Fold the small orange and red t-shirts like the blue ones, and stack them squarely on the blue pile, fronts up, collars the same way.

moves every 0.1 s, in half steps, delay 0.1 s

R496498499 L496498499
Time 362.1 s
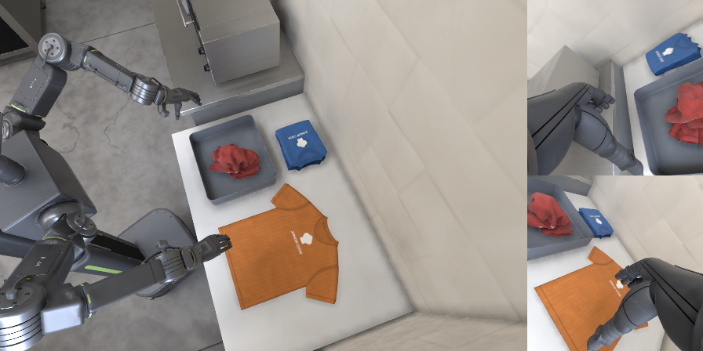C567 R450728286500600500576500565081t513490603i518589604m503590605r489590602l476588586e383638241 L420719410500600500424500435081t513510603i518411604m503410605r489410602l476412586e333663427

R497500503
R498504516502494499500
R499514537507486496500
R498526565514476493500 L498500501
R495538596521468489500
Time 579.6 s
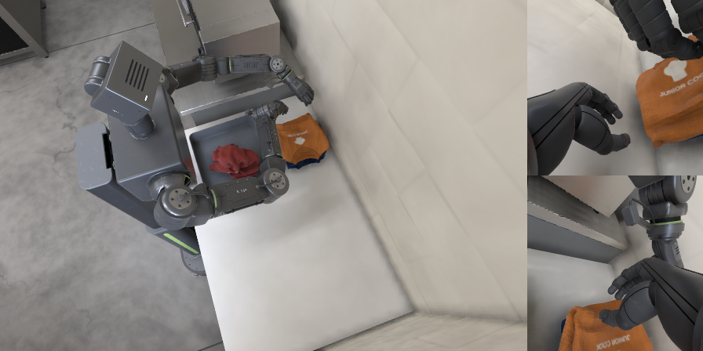C567 R501760431509599507541490591023t513521604i518557605m503557605r489557602l476559591e496715331 L532761450538592497440527575023t512478604i518443606m503443605r489443602l477441592e430718460

R495456429505512497500 L487456503499508512500
R494460424505512497500 L487462503500508510500
R494464422505512497500 L489466503500508510500
R495468420503510497500e516498434 L489470503500506510500
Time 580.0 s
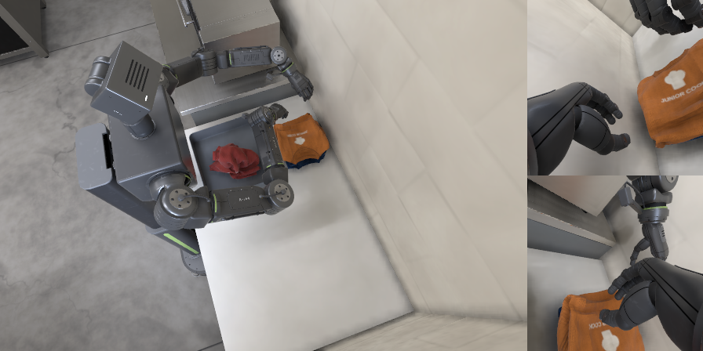C567 R500753420512599509547487588023t513521604i518557605m503557605r489557602l476559591e499715321 L530754451532595495441524578023t512478604i518443606m503443605r489443602l477441592e431713463

R493474418503510497500e514496433 L488474505500506510500
R493478418503510497500 L489478503500506508500
R494482416503510497500 L488482505500506508500
R494486416502510499500 L489484503500506508500
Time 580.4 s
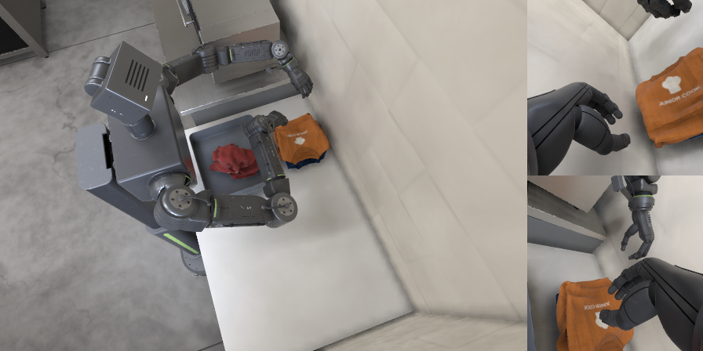C567 R500748408514598511551484584023t513521604i518557605m503557605r489557602l476559591e501715311 L528750452526596493443521579023t512478604i518443606m503443605r489443602l477441592e432711464

R496488417502508499500 L487488503500506508500
R495490419502508499500 L489490503500504508500
R495492429 L489494503501504506500
R495496443500506498500
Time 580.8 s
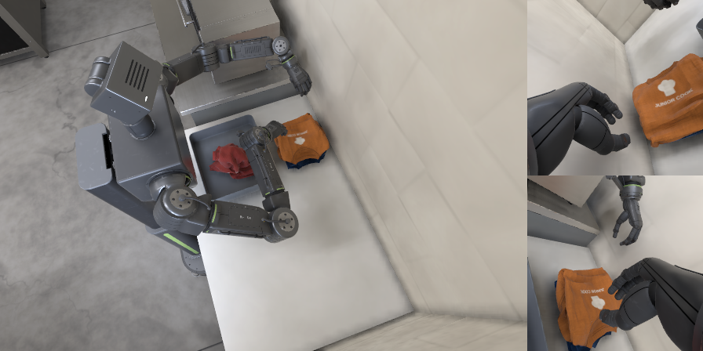C567 R499746396516598512555481581023t513521604i518557605m503557605r489557602l476559591e501716299 L526748453522597493445519581023t512478604i518443606m503443605r489443602l477441592e433709464

R496498464 L494498501501502502500
hold
R498500491
hold
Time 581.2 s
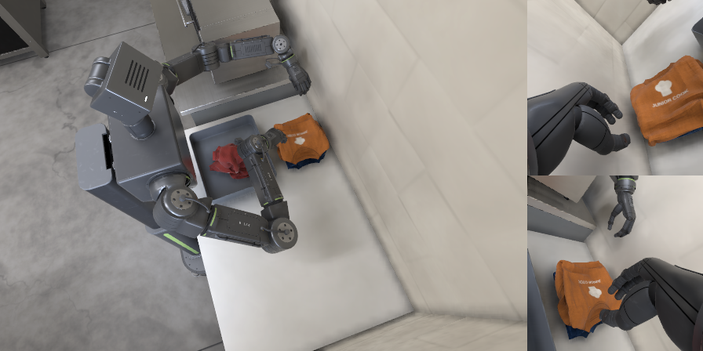C567 R499745389517598512557481580023t513521604i518557605m503557605r489557602l476559591e501716293 L525748454520598493445517582023t512478604i518443606m503443605r489443602l477441592e434709464

hold
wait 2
Le508512492
Re504494501 L499498496e511526480
L499498496e513538472
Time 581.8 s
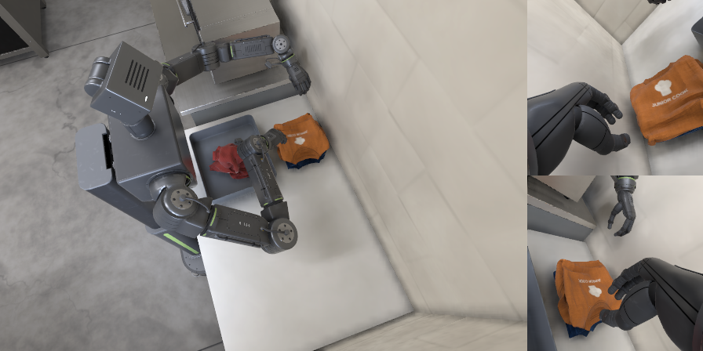C567 R499746389517598511557481580023t513521604i518557605m503557605r489557602l476559591e501716293 L525748454520598493445517582023t512478604i518443606m503443605r489443602l477441592e434710464

R499498498 Le517544465
Le517542463
hold
hold
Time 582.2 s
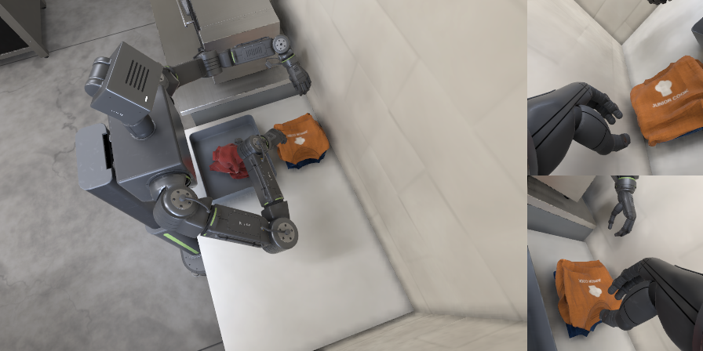C567 R499746389517598511557481580023t513521604i518557605m503557605r489557602l476559591e501716293 L525748454520598493445517582023t512478604i518443606m503443605r489443602l477441592e435715460

hold
hold
hold
R502504499500498500500t500497500i500503500m500503500r500504500l500504500 L503502486t500503500i500497500m500496500r500496500l500497500
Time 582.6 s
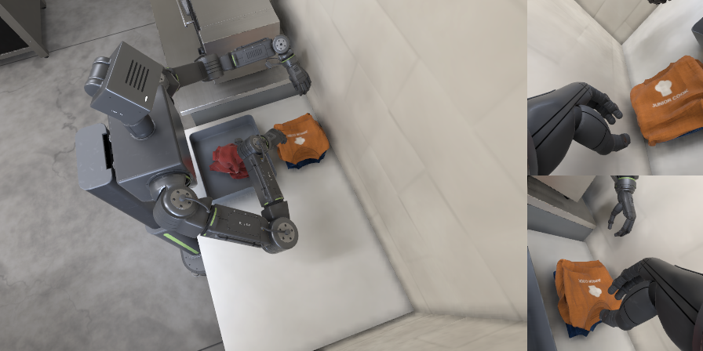C567 R499746389517598511557481580023t513521604i518557605m503557605r489557602l476559591e501715293 L525748454520598493445517582023t512478604i518443606m503443605r489443602l477441592e436717458

R508510500500494502500t500496500i500504500m500504500 L511508474502500499500t500504500i500496500r500495500l500496500e503500497
R515522499497490503500i500504500 L520518453503498497500t500504500m500496500e504498499
R520528501495488505500 L528526437503496495500e507502496
R525534500494486507500r500501500 L530530427504496493500
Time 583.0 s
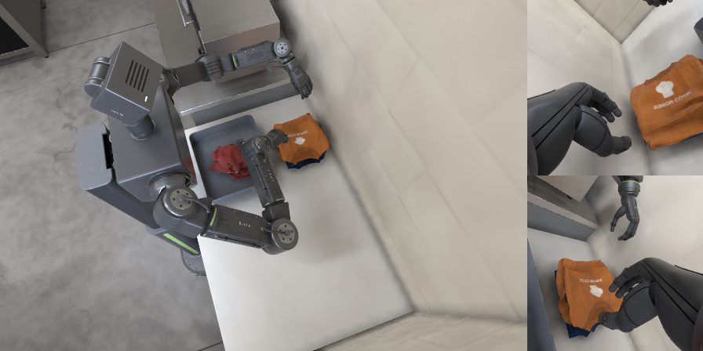C567 R500748389516598511555482582031t513518604i518561605m503561605r489561602l476563592e501715292 L527750450521598494445517582031t512482604i518439606m503439605r489438602l477437592e436717458

R527536500494484507500 L534532422504496493500
R527536500494484507500 L534532420504496493500
R526536502494484507500 L534532420506494493500
R526536502494484507500 L534532420506494493500
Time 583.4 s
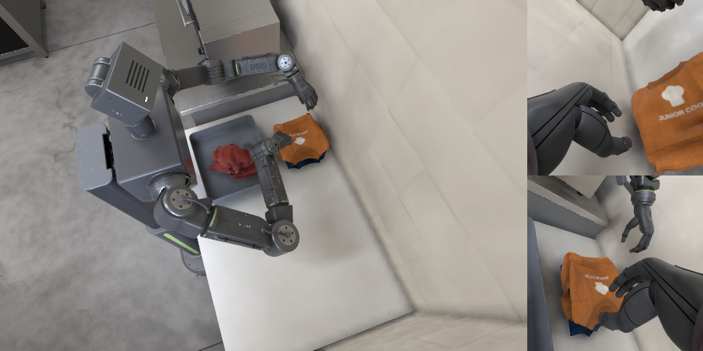C567 R504753389511599509548487587031t513517604i518562605m503561605r489562602l476563591e502714290 L533755438524597496444517581031t512483604i518439606m503438605r489438602l477437592e438719455

R526536502494484507500 L534532420506496491500
R526536502494484507500 L536532420504496491500
R527536500492484506500 L536532420504496491500
R526536502492484506500 L536532422504494493500
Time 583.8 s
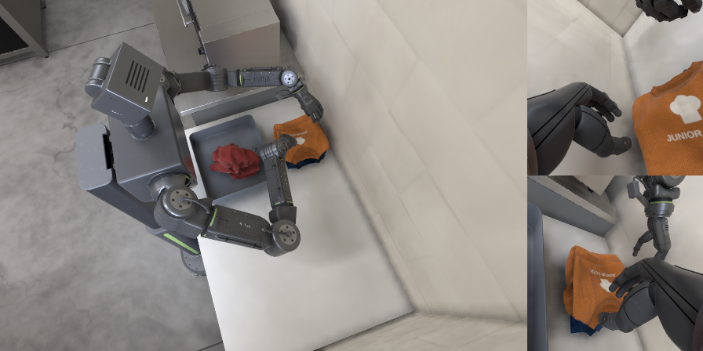C567 R509759390507600506541492591031t513517604i518562605m503561605r489562602l476563591e502713291 L539760426528596500442517580032t512483604i518439606m503438605r489438602l477437592e441723449

R526536502492484506500 L534532422506494493500
R526536502494484507500 L534532422506496493500
R526534502494484507500 L533532424506496493500
R522530501495486505500e508486516 L529528433504496493500
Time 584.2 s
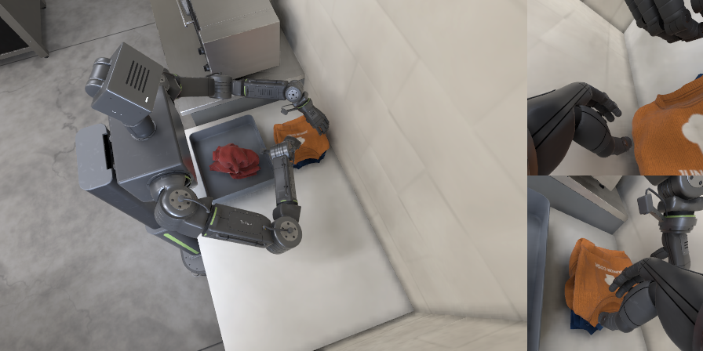C567 R513765390503600502533497594031t513517604i518562605m503561605r489562602l476563591e503711292 L545766414531595503441517579032t512483604i518439606m503438605r489438602l477437592e445725442

R516524502497490505500e508486516 L522520446
R510514500e505490512 L512512466
L504504483
L499500494500500498500
